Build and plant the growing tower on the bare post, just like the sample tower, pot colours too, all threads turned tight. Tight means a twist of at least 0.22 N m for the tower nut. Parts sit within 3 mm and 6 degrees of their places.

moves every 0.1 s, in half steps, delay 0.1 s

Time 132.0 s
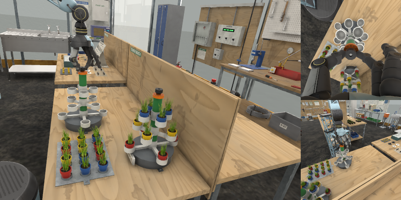C522 R411571526500600500562500579028t500473675i530597675m500524677r470599674e308455502

R499500498500588500500r500496501
R500498500500586500500
R500498500501582502500
R498500501501570502500
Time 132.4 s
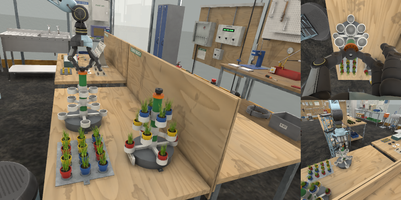C522 R411571526500600500597500526028t500473675i530594676m500524677r470595676e308455504

R498500501500556500500
R497498499500550500500
R499498498500550500500
R499500498500552500500
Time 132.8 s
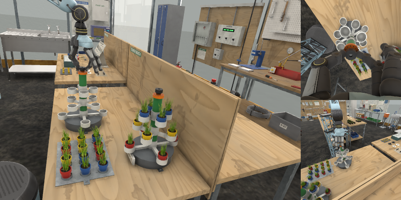C522 R411571526500600500598500481028t500473675i530594676m500524677r470595676e308455505

R498500501500552500500e499498498
R498498501500550500500
R497498499500550500500
R497500499500552500500
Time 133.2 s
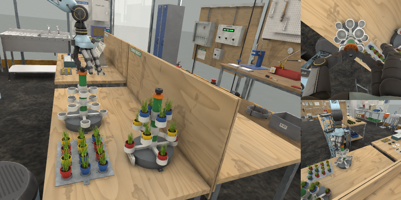C522 R411571526500600501585500447027t500473675i530594676m500524677r470595676e307455506

R497500499500552500500
R498498501501550502500
R498498501501550502500
R498500501500552500500
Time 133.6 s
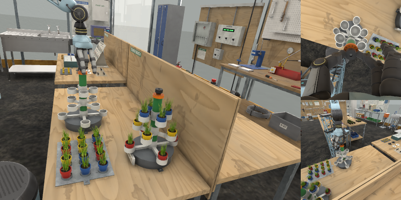C522 R411571526500600501556501417028t500473675i530594676m500524677r470595676e307455507

R498500501500548500500
R498498501500536500500
R498500501500524500500
R498500501500518500500
